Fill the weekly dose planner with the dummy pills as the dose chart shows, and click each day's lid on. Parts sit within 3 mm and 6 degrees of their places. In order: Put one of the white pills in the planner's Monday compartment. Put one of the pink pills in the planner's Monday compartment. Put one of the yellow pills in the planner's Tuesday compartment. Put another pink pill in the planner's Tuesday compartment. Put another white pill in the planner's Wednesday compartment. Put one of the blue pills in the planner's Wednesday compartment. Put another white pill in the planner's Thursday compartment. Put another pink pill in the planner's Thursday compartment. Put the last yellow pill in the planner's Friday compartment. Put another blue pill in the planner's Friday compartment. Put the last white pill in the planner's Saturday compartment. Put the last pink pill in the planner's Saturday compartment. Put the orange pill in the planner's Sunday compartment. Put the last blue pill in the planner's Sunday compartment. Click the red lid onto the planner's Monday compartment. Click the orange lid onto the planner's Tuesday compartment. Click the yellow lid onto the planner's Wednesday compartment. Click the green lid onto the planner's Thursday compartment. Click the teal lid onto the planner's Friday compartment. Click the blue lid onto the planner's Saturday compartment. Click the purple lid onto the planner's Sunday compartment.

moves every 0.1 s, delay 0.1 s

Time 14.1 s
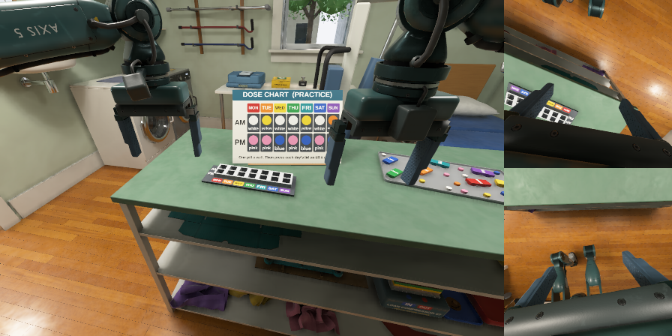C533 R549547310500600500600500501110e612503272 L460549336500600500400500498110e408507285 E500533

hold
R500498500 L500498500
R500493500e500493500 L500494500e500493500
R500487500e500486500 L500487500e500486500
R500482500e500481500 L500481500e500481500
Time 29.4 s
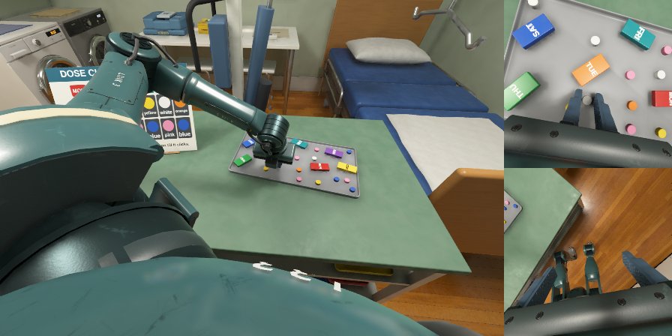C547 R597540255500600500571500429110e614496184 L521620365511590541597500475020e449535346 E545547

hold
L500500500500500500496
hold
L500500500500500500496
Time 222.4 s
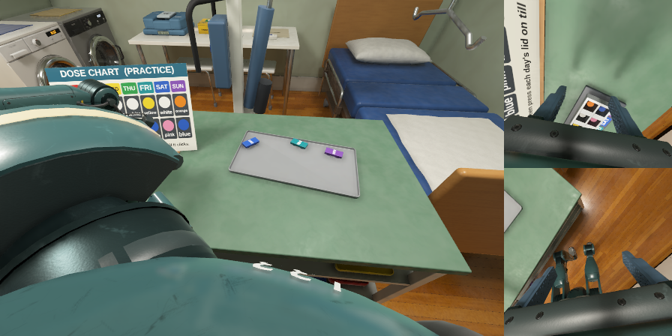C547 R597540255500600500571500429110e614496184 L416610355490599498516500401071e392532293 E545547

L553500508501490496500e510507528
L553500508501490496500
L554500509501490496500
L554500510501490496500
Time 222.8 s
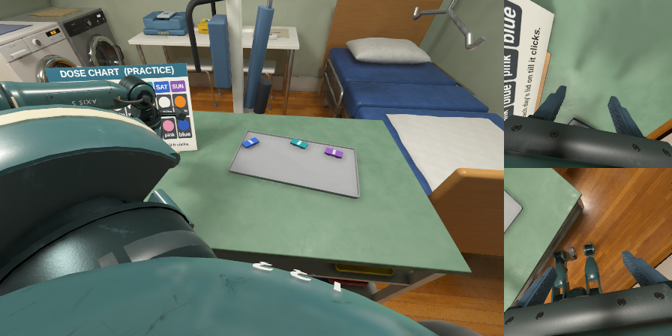C547 R597540255500600500571500430110e614497184 L439610359495600499530500405071e398535306 E545547

L553500510501490496500
L553500511501490496500
L553500511502490496500
L553500511502490496500
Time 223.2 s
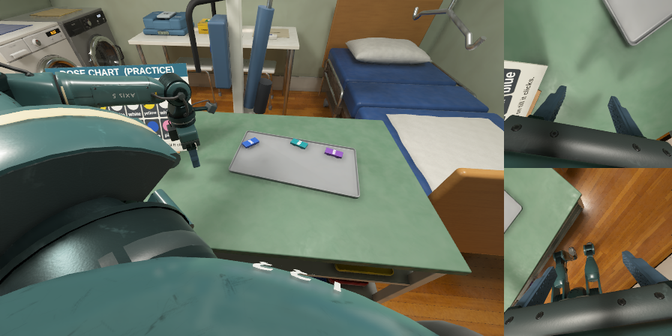C547 R597540255500600500571500429110e614497184 L463610364501600500544500410071e407536321 E545547

L552500512502490496500
L552500513502490496500
L553500513502490497500
L553499513502490497500
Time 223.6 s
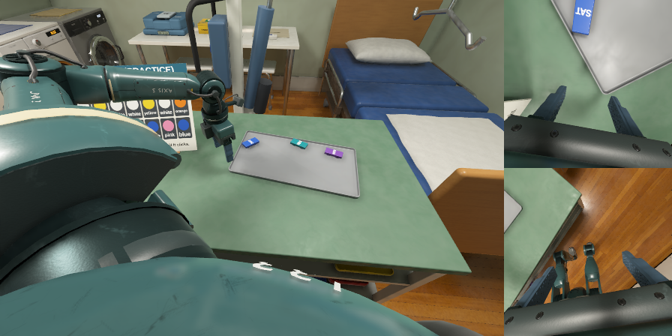C547 R597540255500600500571500429110e614497184 L485610369505600503558500418071e421538333 E545547

L552499514503490496500e538500524
L552500514503490497500
L552499515503490497500
L552500515503490497500
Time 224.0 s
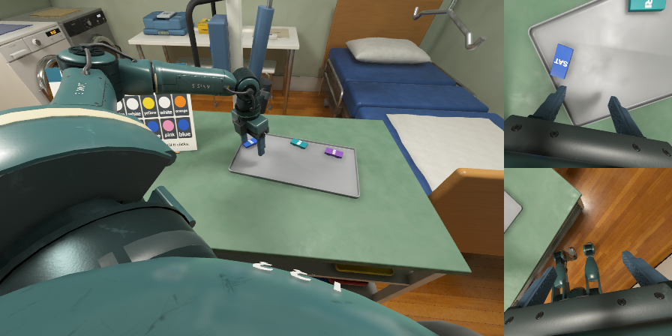C547 R597540255500600500571500429110e614496184 L509610376509599508569500428071e440539343 E545547

L551500516503490497500
L550500516503490497500
L547500515503491498500
L539502513503493498500
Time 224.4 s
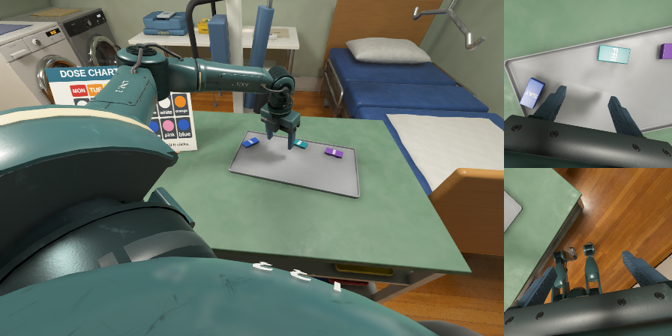C547 R597540255500600500571500429110e614496184 L531610383511598514580500440071e460541347 E545547

L528507510502495498500
L517508506502497499500
L507504503
L501501501
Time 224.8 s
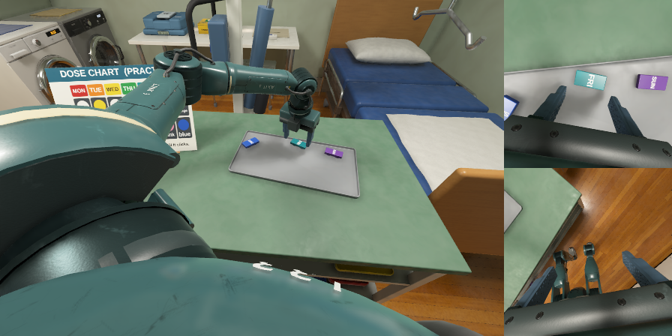C547 R597540255500600500571500429110e614496184 L542613386511598517584500445071e469543348 E545547

hold
hold
L504507508500499500500
L508513515
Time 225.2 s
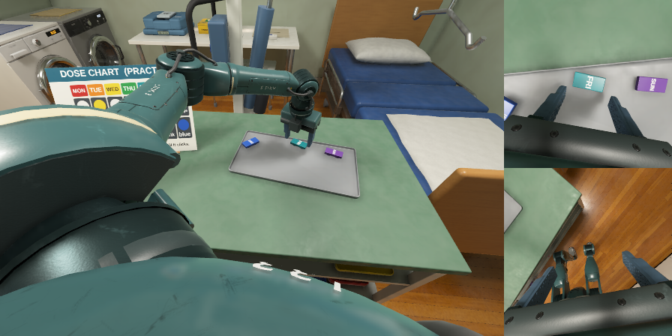C547 R597540255500600500571500429110e614496184 L542613387511598518584500445071e470543348 E545547

L507516512
L503513506500500500490
L501508502
L501504501
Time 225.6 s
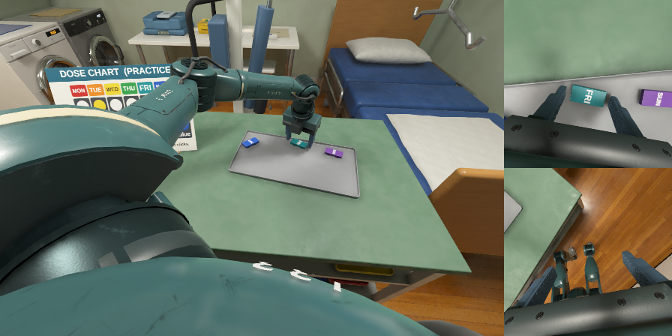C547 R597540255500600500571500429110e614496184 L544619391511598517584500446063e475547347 E545547

hold
hold
L500500500500500500460
L499500500500500500460
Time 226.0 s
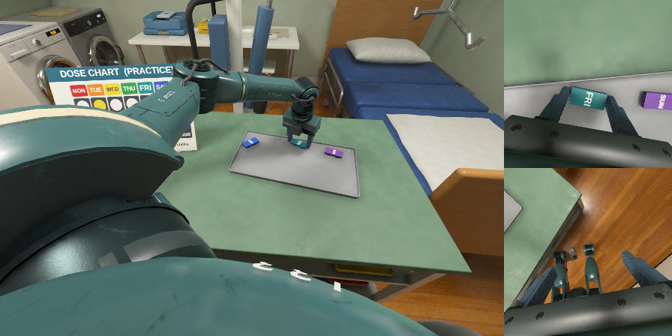C547 R597540255500600500571500429110e614496184 L544620392511598518584500446058e475547347 E545547

L500500500500500500490
L500500500500500500490
L500498500500500500490
L500489500
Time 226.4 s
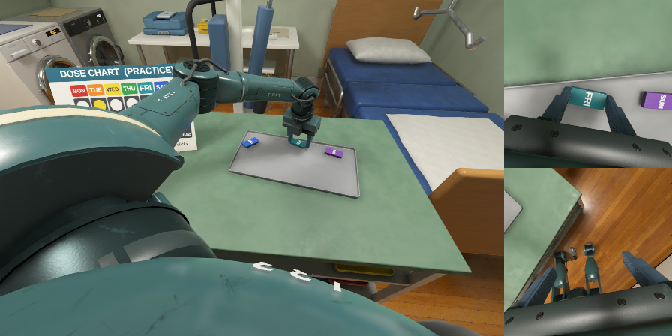C547 R597540255500600500571500429110e614496184 L544620392511598518584500446057e475547347 E545547

L498479499500499500500
L487474495500495500500
L475475491500491500500e470482503
L462484486500487500500
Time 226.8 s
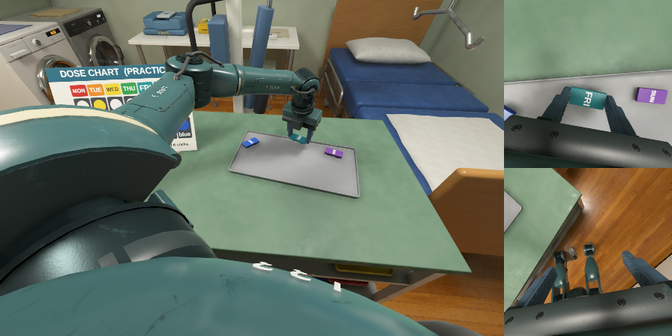C547 R597540255500600500571500429110e614497184 L540611390510598519587500450057e467541348 E545547

L453493482499483501500
L448499481499481501500
L447500481499481500500
L446501481499481500500
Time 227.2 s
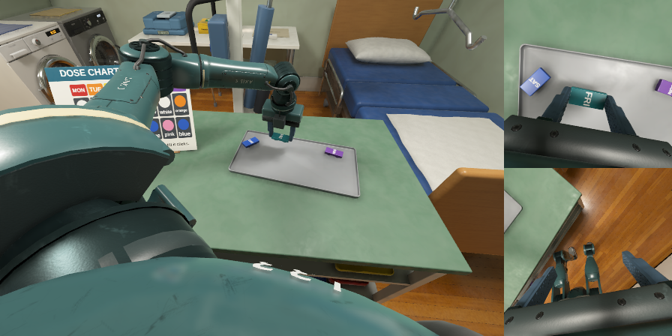C547 R597540255500600500571500429110e614496184 L520607382505598521596500473057e446538345 E545547

L446501481499481500500
L446501482499481500500
L446500483500480501500
L446500483500480501500
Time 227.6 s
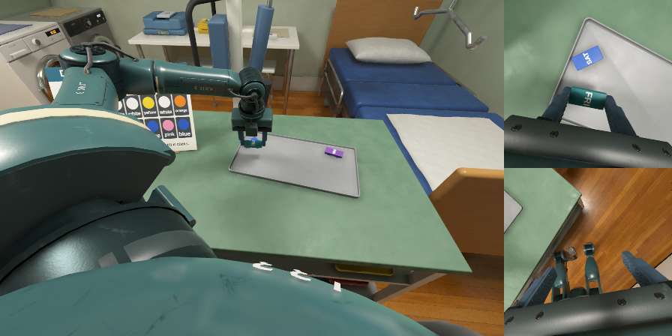C547 R597540255500600500571500429110e614496184 L497607374500598521600500502057e426538336 E545547

L445501484499481500500
L445501485499481500500
L446500485500481500500
L446500485500481501500
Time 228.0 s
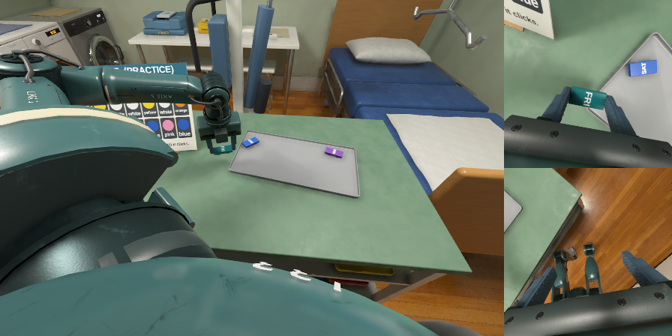C547 R597540255500600500571500429110e614496184 L473607367494598520595499531057e409536322 E545547

Re501500500 L445500486499481501500e470498461
L445500487499481500500e473500459
L445501488500481500500
L445501488500481501500
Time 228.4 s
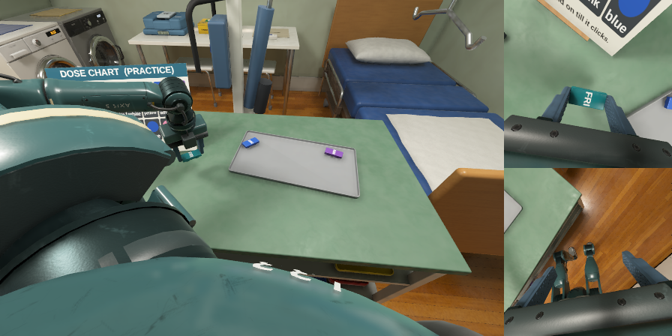C547 R597540255500600500571500429110e615497184 L449608360489598517582500557057e397536304 E545547

L445500489500481500500
L445500489500480500500e487499462
L444500490500480500500e490500464
L444500490500481500500e493500468
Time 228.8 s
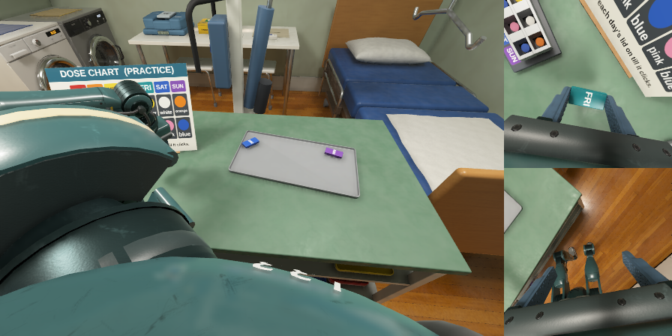C547 R597540255500600500571500429110e614497184 L425608355484598513562499579057e391534288 E545547

L444499491500481501500e495498473
L444500492500481501500e497498478
L445501492500481500500e498499481
L448500493500483500500e499500487
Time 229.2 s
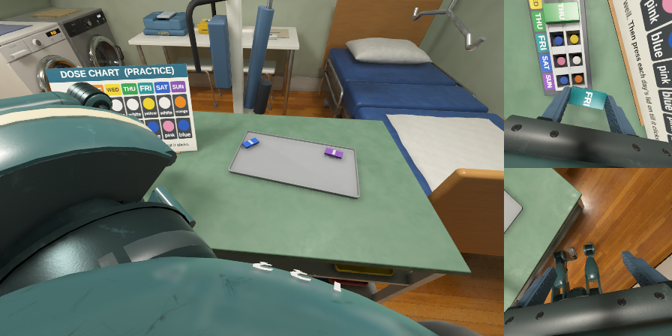C547 R597540255500600500571500429110e614497184 L401608351481598508537500593057e389534277 E545547

L452499494500484501500e499502490
L462502496500487501500
L474504497500491500500
L487503499
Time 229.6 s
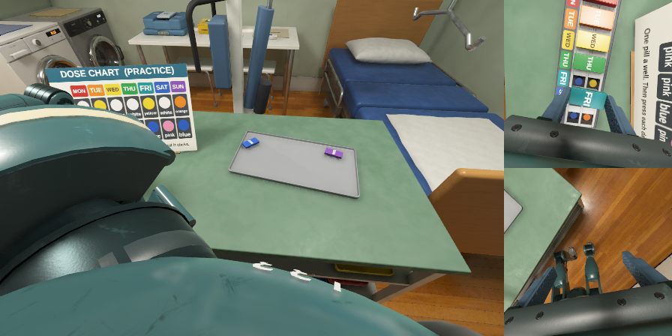C547 R597540255500600500571500430110e615497184 L382609348480598503516500599057e389535274 E545547

hold
hold
hold
hold
L501508500499499500500
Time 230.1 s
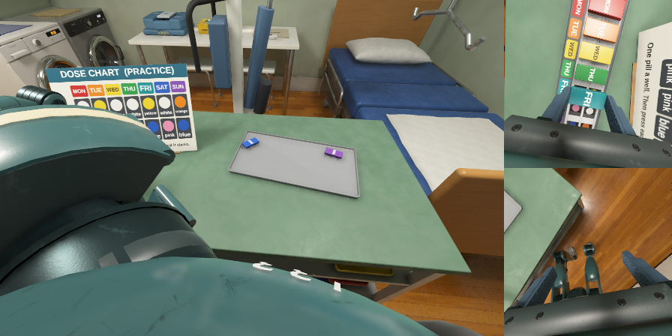C547 R597540255500600500571500429110e615497184 L380609348480598503514500599057e389535274 E545547

L501516499
L500516500
L500511500
L500508500
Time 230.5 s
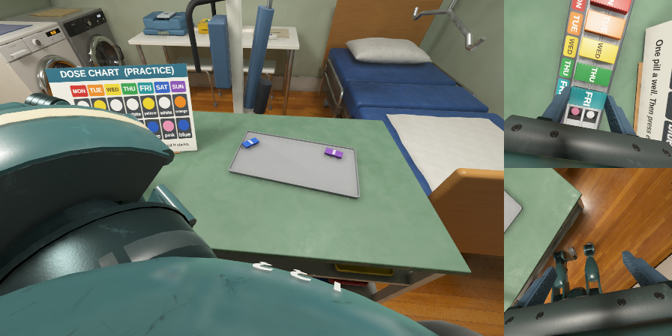C547 R597540255500600500571500429110e615497184 L380615348480598502513501599057e389537276 E545547

L500508500
L500507500
hold
hold
